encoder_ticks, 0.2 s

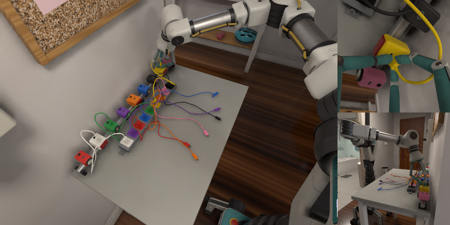R joints 112 61 -115 98 77 -67 38, 702 -450 86, 34 -14 -93, 94 6 33, 0, tips 0 -8 194, 3 5 200, -3 3 202. Torso joints 275. Base. Camera 277 201 681, 32 -53 -79, -88 -47 -4
3320,2746,741,3161,2921,1280,2481,0,0,-8,194,3,5,200,-3,3,202,275,0,0,2048

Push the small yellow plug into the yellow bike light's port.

3337,2761,749,3175,2929,1258,2472,61,0,15,185,-39,-23,170,43,-25,168,275,0,0,2048
